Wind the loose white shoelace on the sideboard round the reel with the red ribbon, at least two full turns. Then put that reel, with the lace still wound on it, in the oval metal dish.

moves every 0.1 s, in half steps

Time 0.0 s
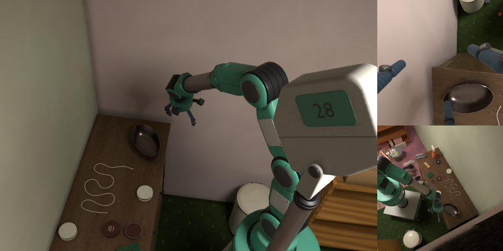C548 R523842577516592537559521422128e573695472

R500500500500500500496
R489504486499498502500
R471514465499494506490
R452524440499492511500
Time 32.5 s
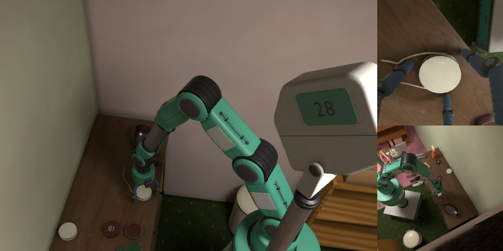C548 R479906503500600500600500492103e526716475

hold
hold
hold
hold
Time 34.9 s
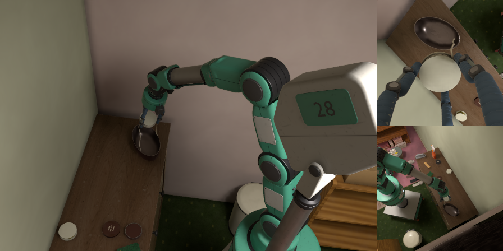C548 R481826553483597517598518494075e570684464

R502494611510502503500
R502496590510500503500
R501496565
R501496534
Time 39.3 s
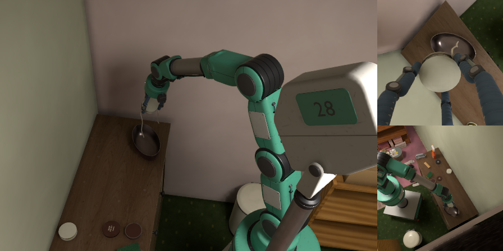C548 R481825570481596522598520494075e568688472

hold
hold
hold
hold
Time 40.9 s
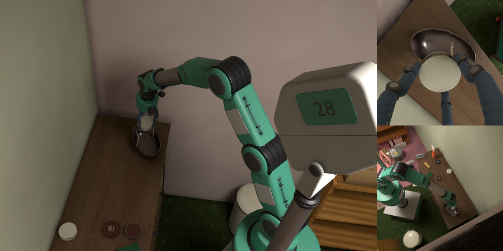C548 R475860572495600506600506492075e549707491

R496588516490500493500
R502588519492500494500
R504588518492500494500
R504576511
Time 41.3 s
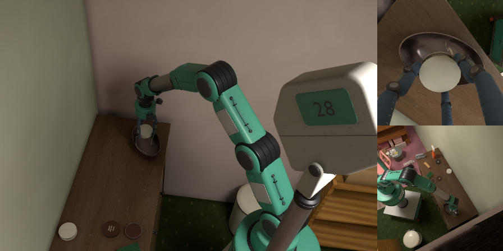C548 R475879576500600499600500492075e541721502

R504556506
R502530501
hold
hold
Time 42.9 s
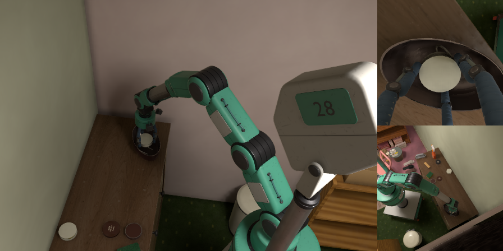C548 R476897577501600500599499490075e536733509

R501532498
R500524500
R500520500
R500518500500500500505
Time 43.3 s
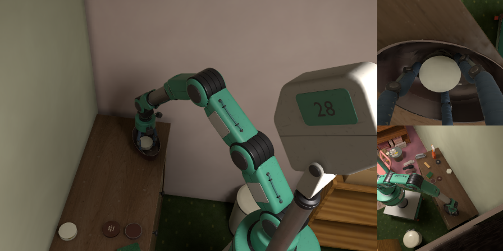C548 R476903577501600500599499490075e534736510

R500512500
hold
hold
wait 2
Re499498502
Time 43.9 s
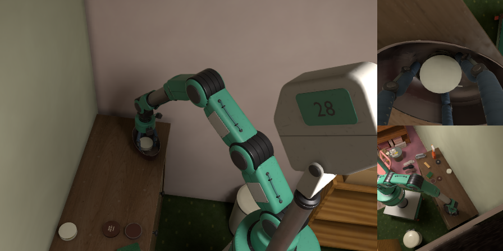C548 R476904577501600500599499490080e534737511

R500496500
R500480500
R500466500
R500454500
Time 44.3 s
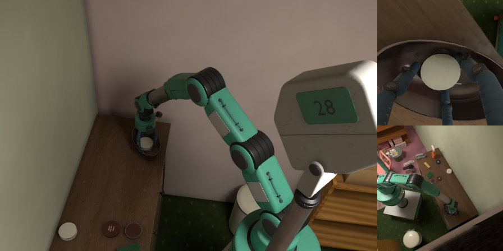C548 R476900577501600500599499490080e535735510

R500452500
R500440500
R503428499501500503500
R507410495506500505500
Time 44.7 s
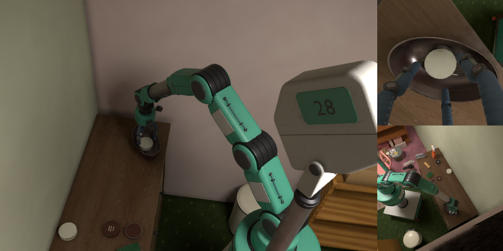C548 R476888577500600500599500490080e538727506

R514406485511500510500
R519410476517500515500
R526422471521500520500
R529430470525500522500e571422426
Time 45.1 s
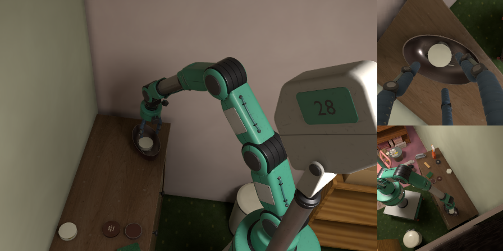C548 R479871573489599512599512491080e549710494

R526434471523500521500e565434428
R521450477517500515500e549452446
R511462487513500511500
R508484493506500505500
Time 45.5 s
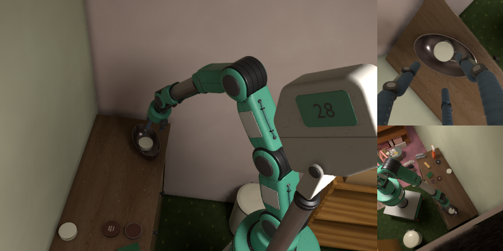C548 R484859568477594526597525493080e559698482

hold
R500500500
hold
hold
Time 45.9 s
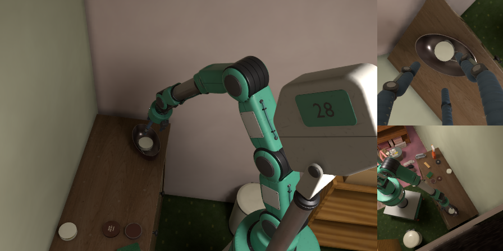C548 R484859567477594526596526493080e560698481

hold
hold
hold
hold
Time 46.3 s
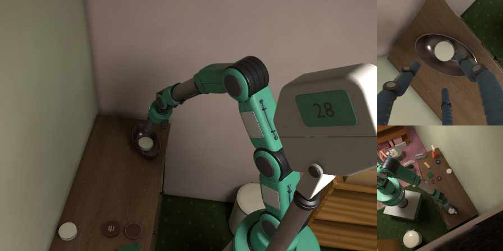C548 R484859567477594526596526493080e560698482

hold
hold
hold
hold
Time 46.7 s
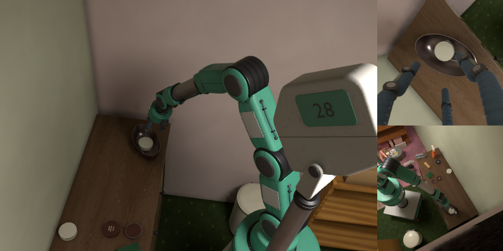C548 R484859567477594526596526493080e560698482

done
